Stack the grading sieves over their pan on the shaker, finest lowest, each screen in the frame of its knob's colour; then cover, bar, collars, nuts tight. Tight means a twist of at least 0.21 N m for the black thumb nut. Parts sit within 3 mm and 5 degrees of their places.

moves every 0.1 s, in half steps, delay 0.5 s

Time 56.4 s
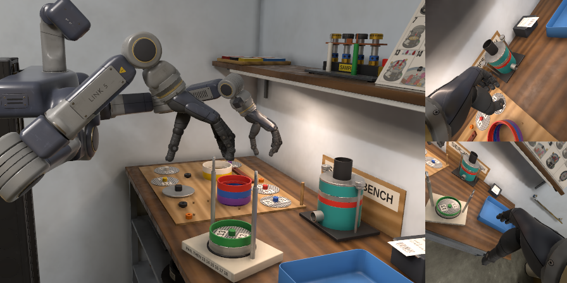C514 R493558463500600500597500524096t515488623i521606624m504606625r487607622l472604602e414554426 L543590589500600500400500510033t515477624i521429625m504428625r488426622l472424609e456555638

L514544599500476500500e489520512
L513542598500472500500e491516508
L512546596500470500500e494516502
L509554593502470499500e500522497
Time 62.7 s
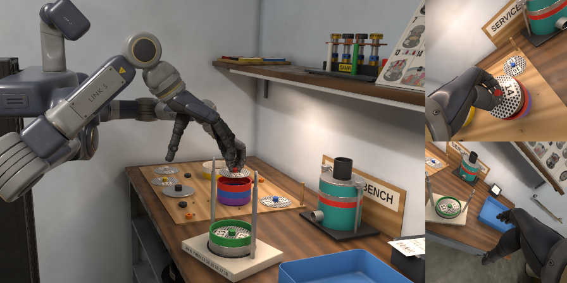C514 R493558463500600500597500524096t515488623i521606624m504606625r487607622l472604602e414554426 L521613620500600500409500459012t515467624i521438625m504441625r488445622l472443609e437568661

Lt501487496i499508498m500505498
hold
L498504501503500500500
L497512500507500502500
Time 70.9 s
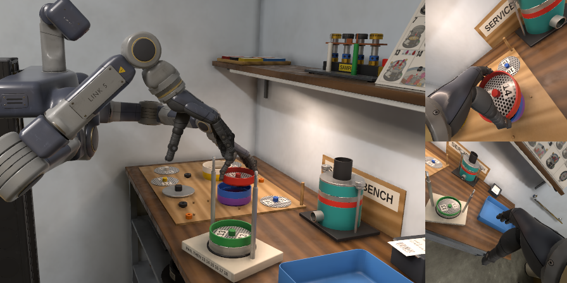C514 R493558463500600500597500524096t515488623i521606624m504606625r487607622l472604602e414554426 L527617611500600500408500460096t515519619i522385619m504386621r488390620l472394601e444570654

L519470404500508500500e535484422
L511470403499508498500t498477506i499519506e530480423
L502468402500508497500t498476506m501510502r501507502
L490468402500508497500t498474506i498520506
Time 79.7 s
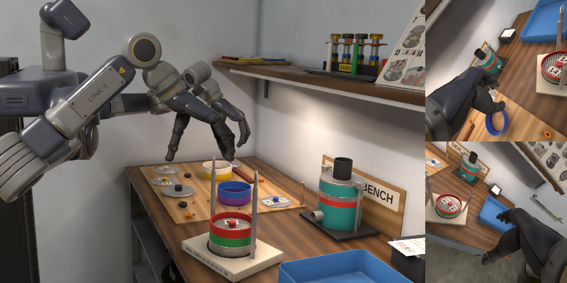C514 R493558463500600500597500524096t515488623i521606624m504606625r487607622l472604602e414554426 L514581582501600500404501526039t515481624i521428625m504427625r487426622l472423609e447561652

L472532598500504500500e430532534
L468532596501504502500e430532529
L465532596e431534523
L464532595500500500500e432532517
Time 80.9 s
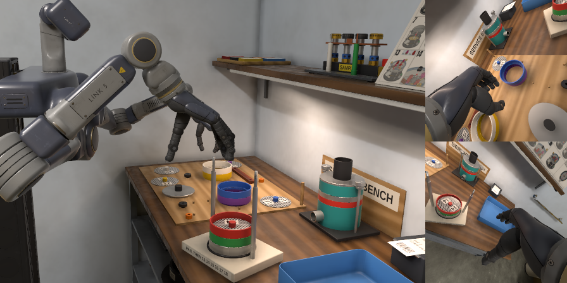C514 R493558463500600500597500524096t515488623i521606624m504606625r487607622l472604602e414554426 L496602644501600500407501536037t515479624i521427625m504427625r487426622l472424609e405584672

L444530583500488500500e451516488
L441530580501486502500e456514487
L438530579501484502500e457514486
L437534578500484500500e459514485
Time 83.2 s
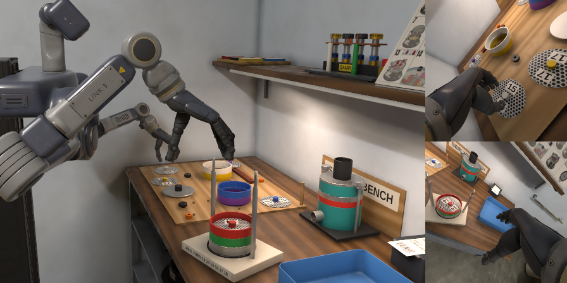C514 R493558464500600500597500524096t515488623i521606624m504606625r487607622l472604602e414554426 L451630707500600500400500501037t515479624i521427625m504427625r487426622l472424609e368598663

L495532497501500502500t501493499i500503500m500501500
L496538498t500498500i500502500m500502500
L497532500t500491499i500504500m500502500r500501500
L497520500t499502500i500500501m500501500
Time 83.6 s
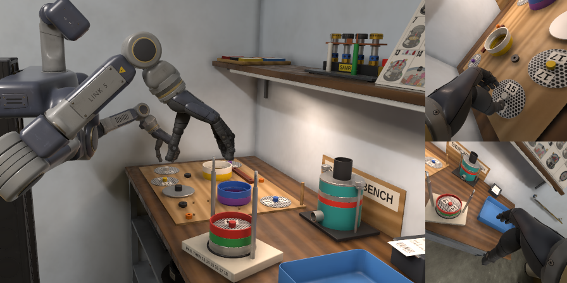C514 R493558464500600500597500524096t515488623i521606624m504606625r487607622l472604602e414554426 L451631707500600500400500501037t515479624i521427625m504427625r487426622l472424609e368599663

L497506500i500499500
Lt500505501
hold
hold
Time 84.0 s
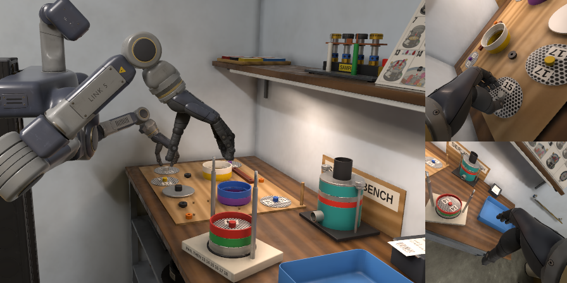C514 R493558464500600500597500524096t515488623i521606624m504606625r487607622l472604602e415554426 L451637706500600500400500501031t515475624i521430625m504429625r487429622l472426609e368602660

Lt500492500i500508500m500508500r500508500l500509500
Lt500497499i500502500m500501500r500505500l500506500
Lt501489498i500504499m500502500r500505500l500505500
Lt500496500i500505500m500504500r500505500l500505500
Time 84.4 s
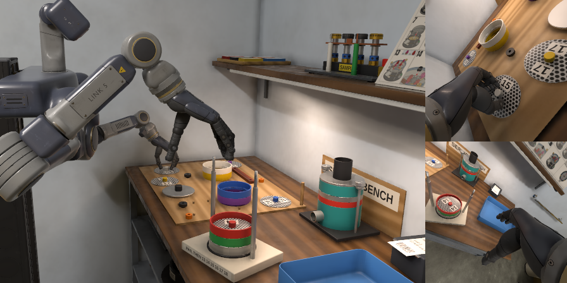C514 R493558464500600500597500524096t515488623i521606624m504606625r487607622l472604602e414554426 L451639706500600500400500501032t515477624i521430625m504429625r488429622l472427609e368602660

Lt500499501i500503501m500504501
Lt499500501i500503500m500505500r500504500
Lt500497500i500498500m500505500
Lt501491498i500506499m500503499
Lt502483494i500511497m500504498r500503500l501504500
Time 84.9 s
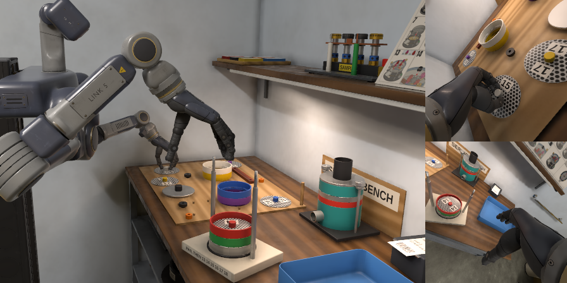C514 R493558464500600500597500524096t515488623i521606624m504606625r487607622l472604602e415554426 L451639706500600500400500501020t516469623i521434625m504433625r487435622l472433609e368602660

L499496498
L499492498t501485495i499511497m500505498r500504500l500504500
L497488500t501486496
L497474500
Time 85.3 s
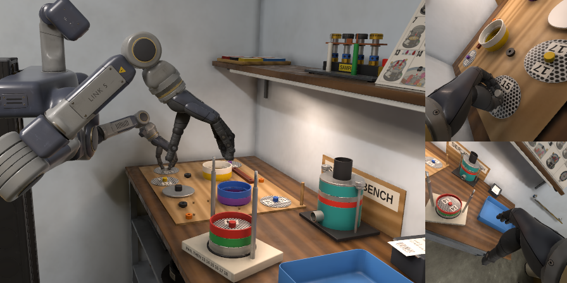C514 R493558464500600500597500524096t515488623i521606624m504606625r487607622l472604602e415554426 L451639706500600500400500501016t515469624i521437625m504439625r487440622l472438609e368602660

L503460497t502487496e496478514
L524452491t501489496i500509497m501504499
L546454483t501490497i500508497m501503499
L569454474
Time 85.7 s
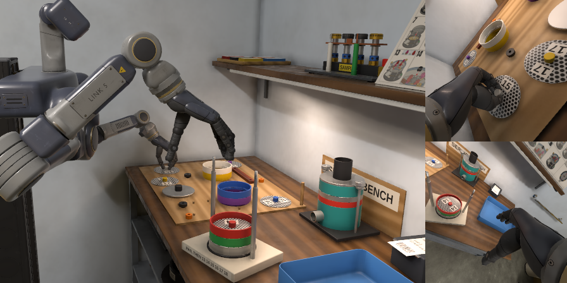C514 R493558464500600500597500524096t515488623i521606624m504606625r487607622l472604602e414554426 L451638706500600500400500501012t515465624i521438626m503439625r487444622l472442609e368602660

L585452469
L593460465t502488496i499509497
L594470464e563472523
L597480464e569474518
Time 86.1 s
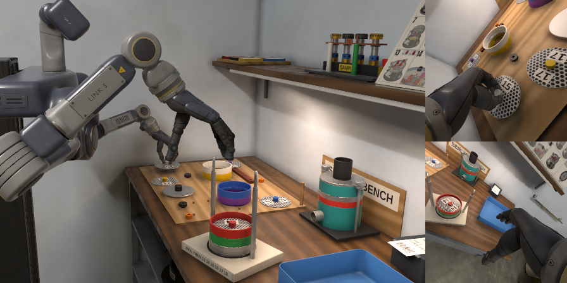C514 R492557464500600500597500524096t515488623i521606624m504606625r487607622l472604602e414554426 L453631706500600500400500501012t515466624i521438626m504440625r487445622l472443609e369598663

L599490463m500504498e577478512
L599496463e579480505
L596498465e578480500
L577498471t502486496i499510497
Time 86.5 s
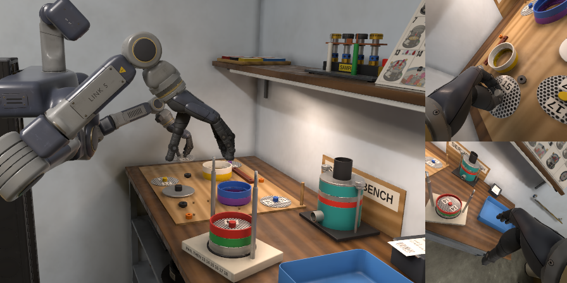C514 R493558464500600500597500524096t515488623i521606624m504606625r487607622l472604602e415554426 L471622699499600500400499501012t515466624i521439625m504440625r487445622l472443609e380593669

L553496480
L525496490t502489497i499509498
Lt502492498i500508498m500503499
L497498500i500507498m500502499
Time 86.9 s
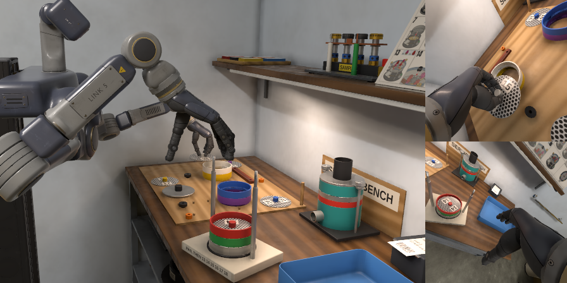C514 R493557464500600500597500524096t515488623i521606624m504606625r487607622l472604602e414554426 L493619692499600500400499501012t515466624i521439625m504440625r487445622l472443609e397588672

Lt501493498
Lt501493498i499506498
Lt501494498
Lm501501500
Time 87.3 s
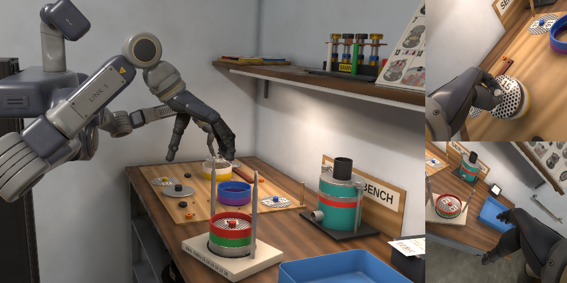C514 R493558463500600500597500524096t515488623i521606624m504606625r487607622l472604602e414554426 L507619687499600500400499501012t515466624i521438626m504440625r487445622l472443609e407585671

hold
Lt502492498
Lt502491498m500502499
hold
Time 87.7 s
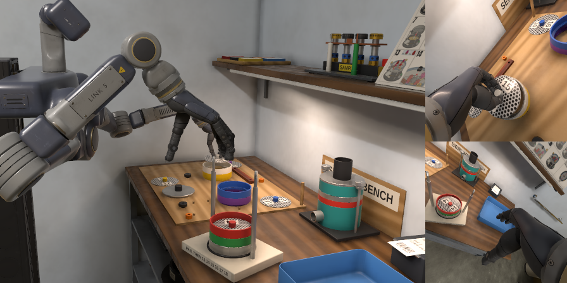C514 R493558463500600500597500524096t515488623i521606624m504606625r487607622l472604602e414554426 L506619687500600500400500501013t515467624i521439626m504440625r487445622l472443609e407585671

Li500507498
Lt501492498
hold
Lt501493498i499506498
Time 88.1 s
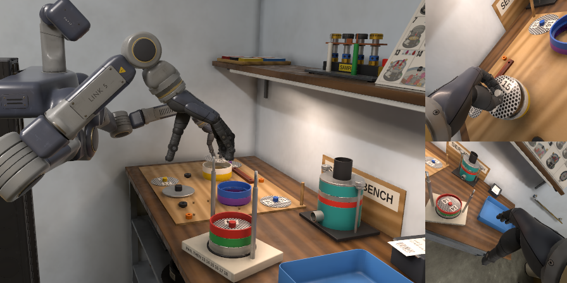C514 R493558463500600500597500524096t515488623i521606624m504606625r487607622l472604602e414554426 L506619687500600500400500501013t515467624i521439626m504439625r487445622l472443609e407585671

L498502501t501494498
L498516501507500499500
L498530501512500498500m500501500
L497528500509500498500t502492498
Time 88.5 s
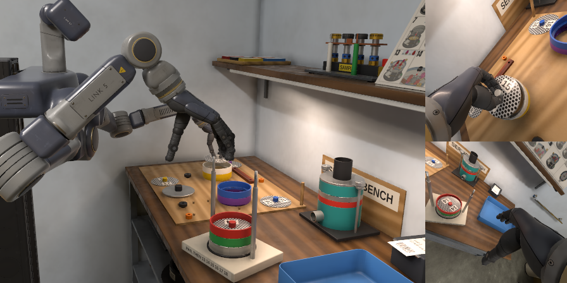C514 R493558463500600500597500524096t515488623i521606624m504606625r487607622l472604602e414554426 L506619687500600500400500501013t515467624i522439626m504439625r487445622l472443609e407585671

L499520498t502490498i499507498
L497512497t502490497m500502499
L498510494t501491498
L497512497494500499500t501492498i500507498
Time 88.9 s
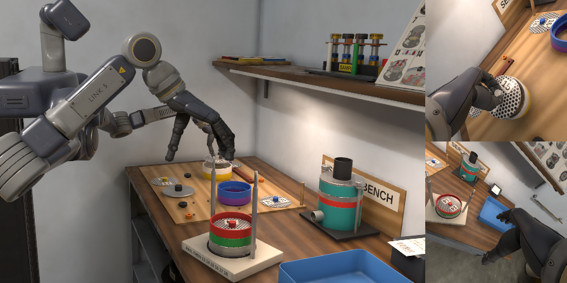C514 R493558463500600500597500524096t515488623i521606624m504606625r487607622l472604602e414554426 L507622687500600504400500501013t515467624i521439626m504440625r487445622l472443609e407587670

L498516501488500502500t501493498m500501500
L498518501488500502500i500506498
L498518501492500499500t501494498
L497510500
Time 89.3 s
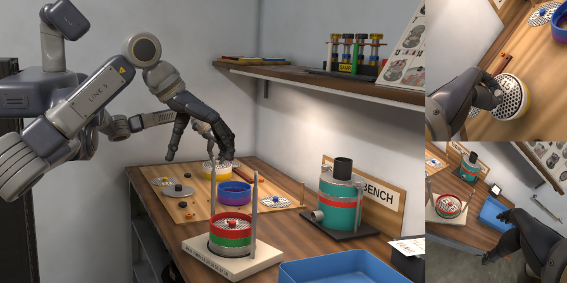C514 R493558463500600500597500524096t515488623i521606624m504606625r487607622l472604602e414554426 L507626687500600506400500501013t515467624i521438626m504440625r487445622l472443609e406589670

L497502500
Lt501491497i500507498
hold
Lt501493498i499505498
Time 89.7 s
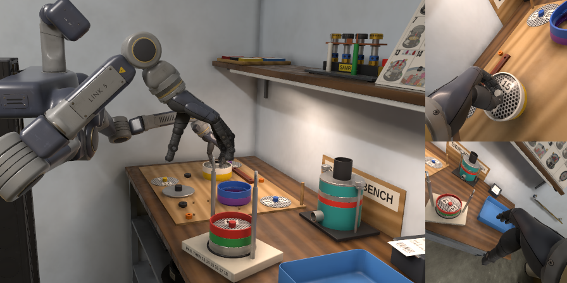C514 R493558463500600500597500524096t515488623i521606624m504606625r487607622l472604602e414554426 L506629687500600500400500501013t515467624i521439626m504440625r487445622l472443609e407591669

Lt500498500i499502500
Lt500501500i500499500m500499500r500499500l500499500
Lt500502500i500498500m500498500r500497500l500497500
L498498501t500503500i500497500m500496500r500496500l500496500
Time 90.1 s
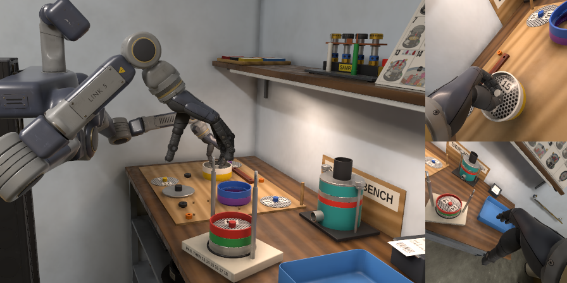C514 R492558463500600500597500524096t515488623i521606624m504606625r487607622l472604602e414554426 L506631687500600498400500501012t515467624i521439625m504440625r487445622l472443609e407591668

L500484500t500504500i500496500m500495500r500495500l500495500
L499470498503500500500t500512500i500489500m500488500r500486500l500483500e501482507
L497464497t500515500i500485500m500486500r500481500e499478508
L497464500m500488500l500487500e501482507
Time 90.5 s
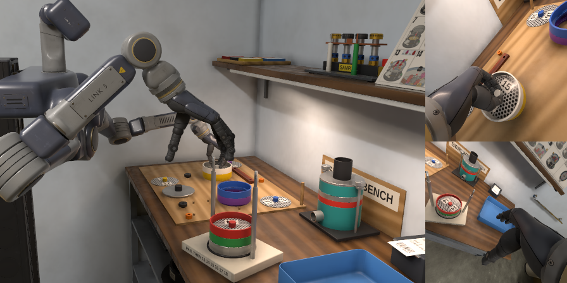C514 R493558463500600500597500524096t515488623i521606624m504606625r487607622l472604602e414554426 L506631687500600498400500501014t515468624i521438626m504440625r487445622l472442609e407591668

L497478500r500491500l501492500e501490504
Li500499500
L498498501
hold
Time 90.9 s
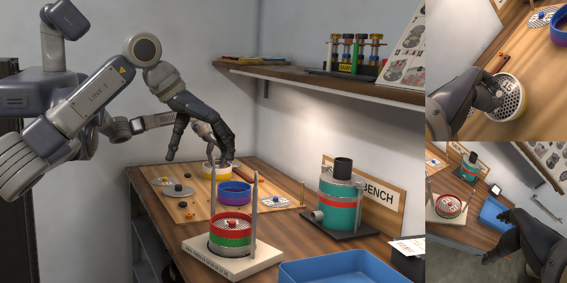C514 R493557464500600500597500524096t515488623i521606624m504606625r487607622l472604602e414554426 L507627687500600500400500501032t515477624i521429626m504429625r487433622l472429610e407588670

L499498498502500499500
hold
hold
hold
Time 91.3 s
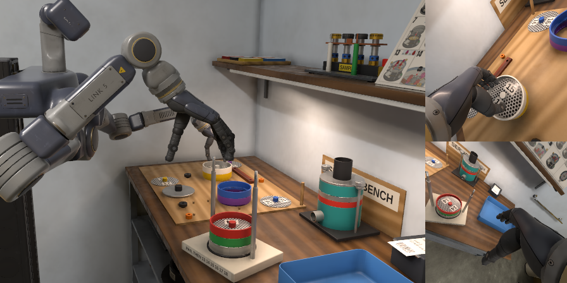C514 R493558463500600500597500524096t515488623i521606624m504606625r487607622l472604602e414554426 L506623687500600500400500501050t515485624i521421626m504421625r487421622l473419610e407587670

Lt500508500i500492500m500492500r500492500l500492499
Lt500516500i500484500m500484500r500484500l500488498
Lt500522500i500481500m500477500r500479500l500484495
Lt500524496i500476495m500476497r500475496l500483492
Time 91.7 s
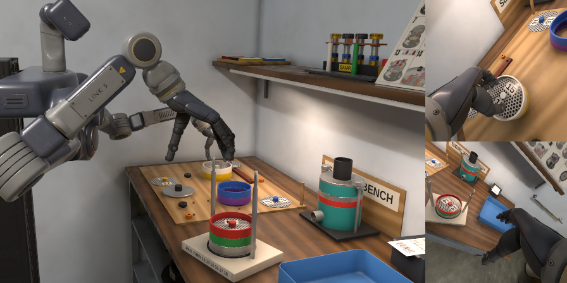C514 R493558463500600500597500524096t515488623i521606624m504606625r487607622l472604602e414554426 L506623687500600500400500501050t515486624i521421626m504420625r487420622l473418610e407587670

Lt500521493i500477491m500479493r500478493l499477485
Lt502520489i500480489m500483491r500481490
Lt499513491i500487491m500489492
L497500500m500492495r500493495l499496496
L499510498t499503498l499496496
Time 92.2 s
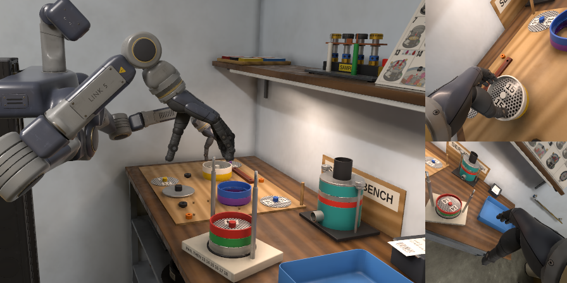C514 R493558463500600500597500524096t515488623i521606624m504606625r487607622l472604602e414554426 L506623687500600500400500501082t515502625i521405626m504404626r487404622l473405607e407587670

L499524496
L499532496
L499532496
L499528498
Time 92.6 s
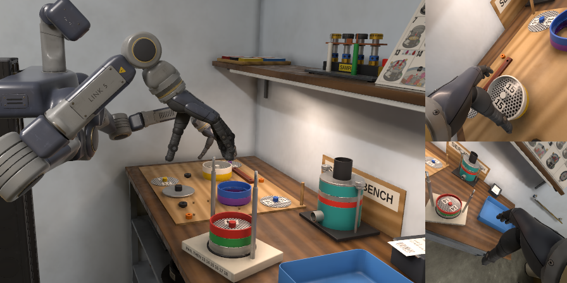C514 R493558463500600500597500524096t515488623i521606624m504606625r487607622l472604602e414554426 L506623687500600500400500501096t515529613i521378614m504379616r487378612l472384593e407587670

L499524498
L497514500
hold
hold
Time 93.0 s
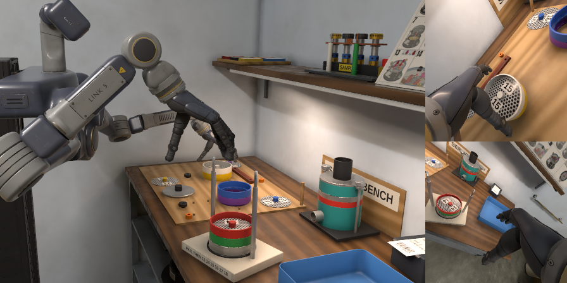C514 R493558463500600500597500524096t515488623i521606624m504606625r487607622l472604602e414554426 L507629686500600500400500501096t515530613i521377613m504376614r487376610l471381591e407591669

hold
hold
Lt500493504i500508506m500509506r500509506l501508507
Lt500488507i500511508m500513508r500512509l501512510
